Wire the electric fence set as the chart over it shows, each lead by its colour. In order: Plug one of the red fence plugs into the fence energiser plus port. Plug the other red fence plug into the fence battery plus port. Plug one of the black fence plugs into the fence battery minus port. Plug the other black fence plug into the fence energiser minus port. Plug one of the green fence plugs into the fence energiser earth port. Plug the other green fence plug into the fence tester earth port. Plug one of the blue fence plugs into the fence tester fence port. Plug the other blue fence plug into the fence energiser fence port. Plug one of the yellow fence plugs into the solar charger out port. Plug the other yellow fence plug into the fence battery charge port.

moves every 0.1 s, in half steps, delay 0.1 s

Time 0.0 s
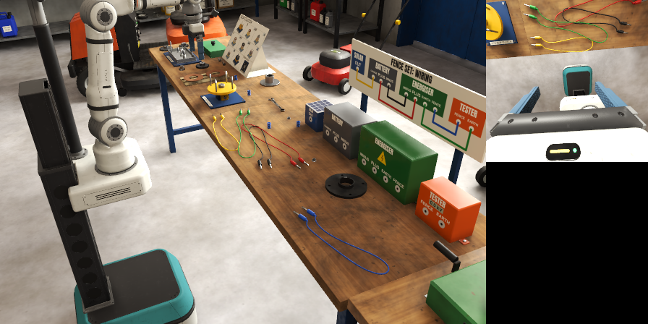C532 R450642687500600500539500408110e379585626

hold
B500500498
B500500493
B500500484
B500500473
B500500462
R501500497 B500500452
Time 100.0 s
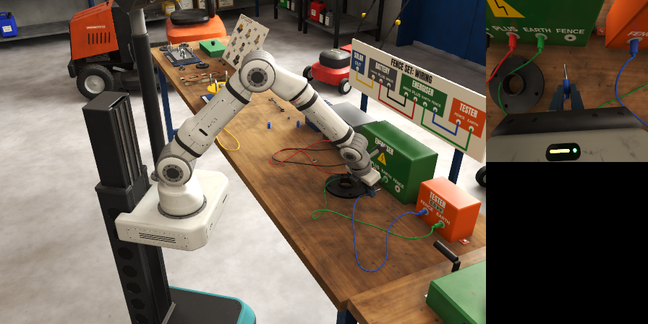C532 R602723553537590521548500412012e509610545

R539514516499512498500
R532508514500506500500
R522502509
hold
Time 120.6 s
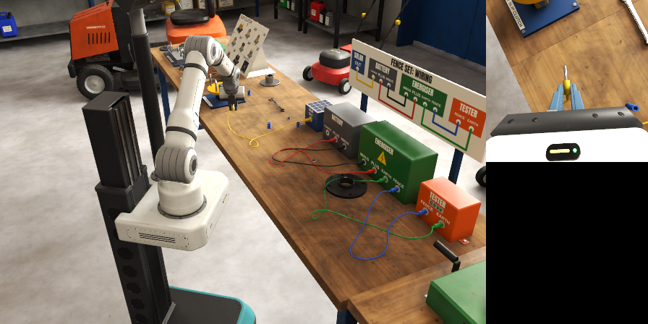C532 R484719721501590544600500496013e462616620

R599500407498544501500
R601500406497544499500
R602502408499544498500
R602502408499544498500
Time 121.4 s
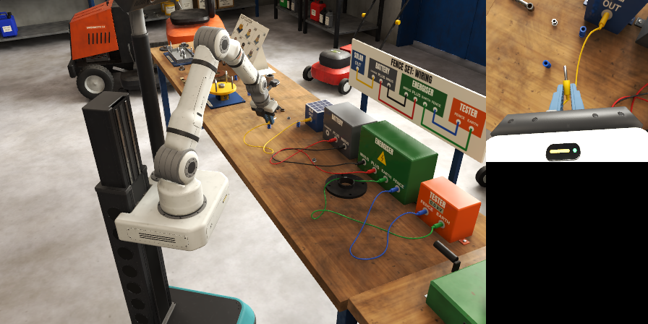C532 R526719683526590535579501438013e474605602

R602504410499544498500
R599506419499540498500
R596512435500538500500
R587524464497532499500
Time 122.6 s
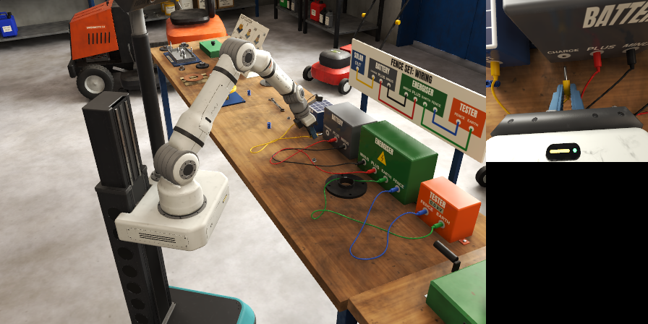C532 R568727663540590517538500407013e493616602

hold
R508500504
R515500506
R520500508
R517500507
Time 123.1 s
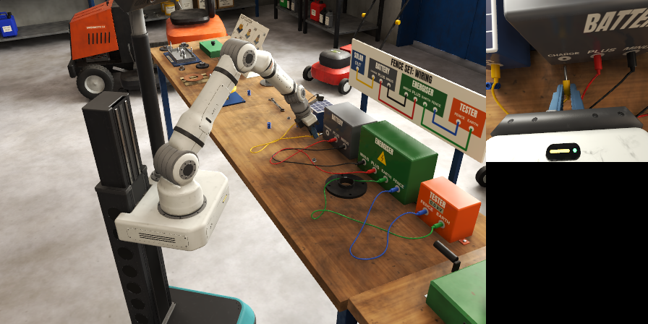C532 R570727664540590517538500407013e494617602

R518500509500502500500
R517500507
R522500509
R525500511
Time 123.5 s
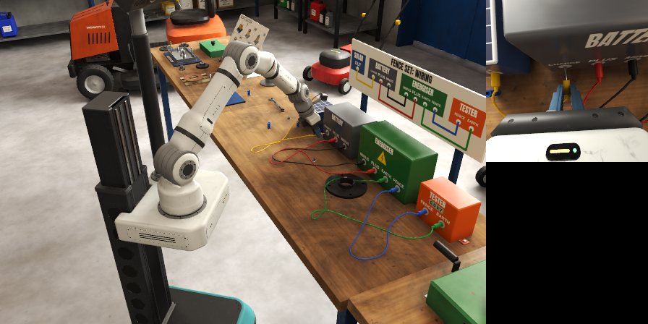C532 R573727665540590516537500407013e496619603

R527500512
R532500512
R532498512
R536500513
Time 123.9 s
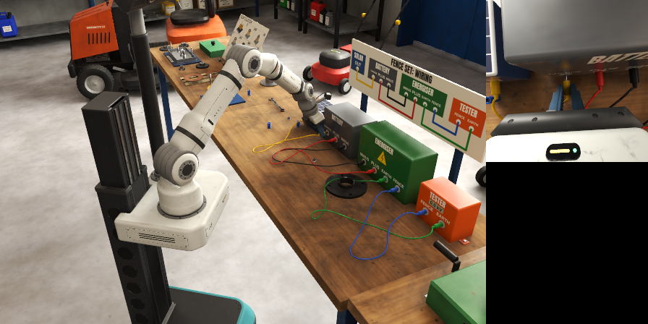C532 R577727667538591515537500407013e499622604

R529500511
hold
hold
R504498501
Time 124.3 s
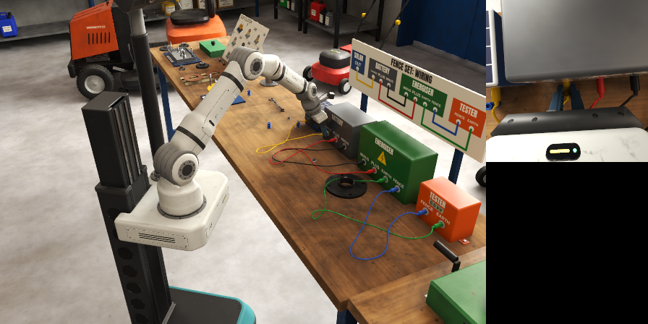C532 R580727668538591515537500407013e500624605

R497498499
R495498498
hold
hold
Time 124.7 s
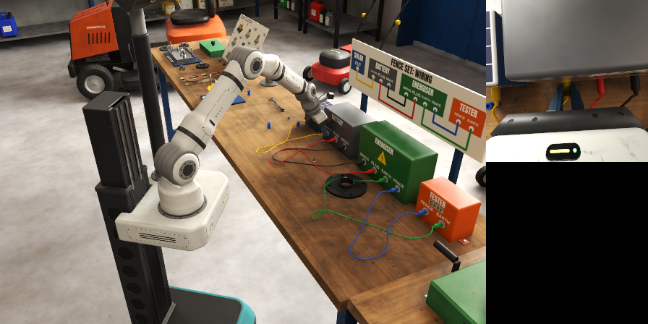C532 R580727668540590516537500407013e500623604

R495498498500500500510
R495498498500500500508
hold
hold
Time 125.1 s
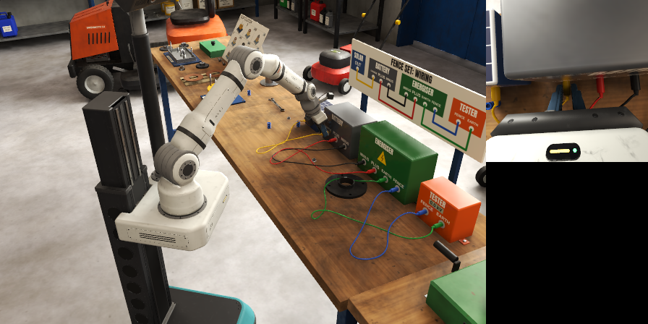C532 R579727668540590516537500407020e500623604

R498496501500500500540
R492482496500500500540
R483464493500500500540
R470444487500500500540
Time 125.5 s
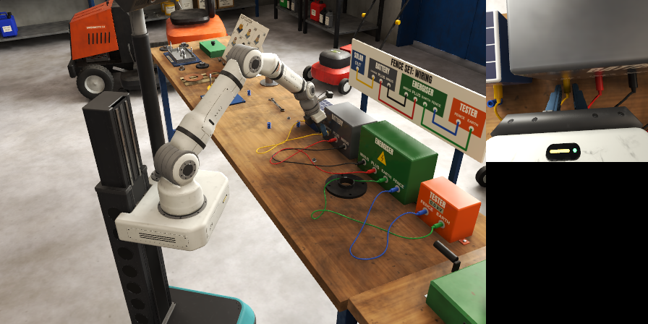C532 R578724667540590517537500407021e499622604

R458434483500500500540
R444422477500500500540
R431416473500500500539
R426416470
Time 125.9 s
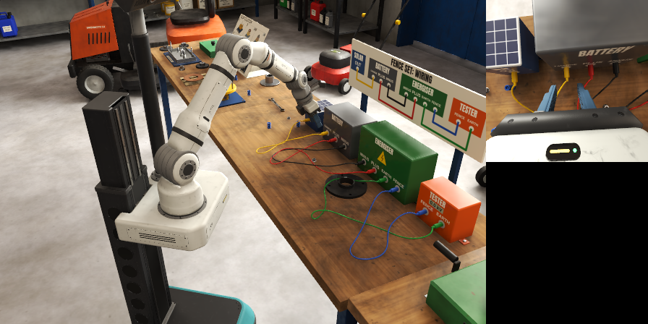C532 R569710663540590517537501407045e491611598

R428422470498500501500
R437432475
R446444478
R456456483
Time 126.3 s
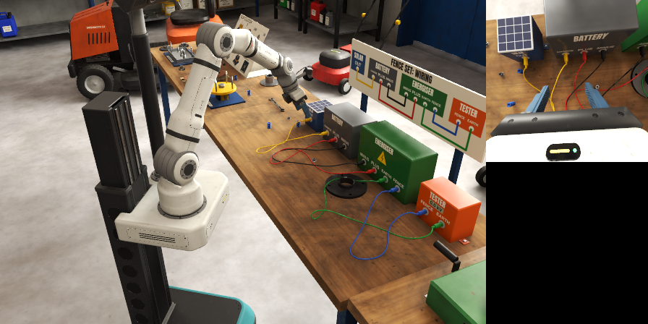C532 R555695658540590517538500407070e477599588

R468468486
R483482493
R495494498
hold
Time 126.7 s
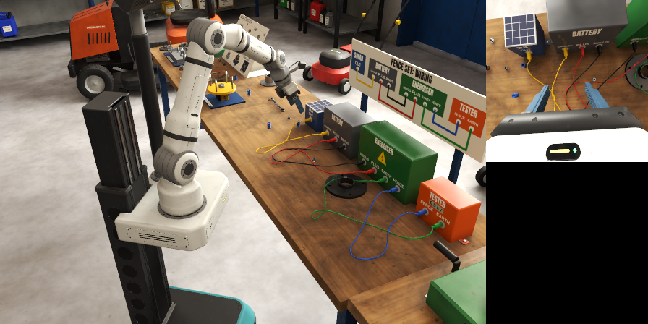C532 R549689655540590516537500407070e471594583

R500500500
hold
hold
hold
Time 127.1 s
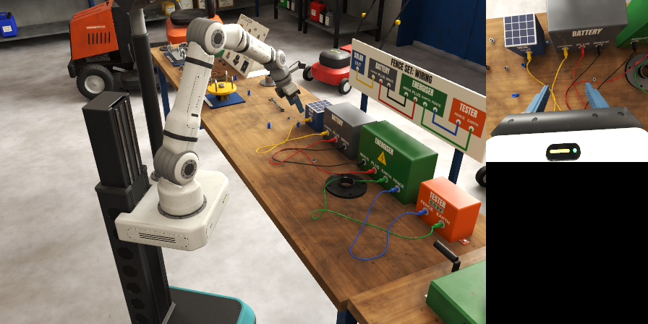C532 R549689655540590516537500407070e471594583

hold
hold
hold
hold
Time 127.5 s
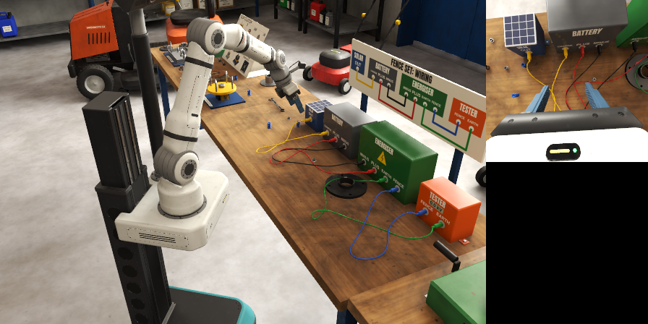C532 R549689655540590516537500407070e471594583

done
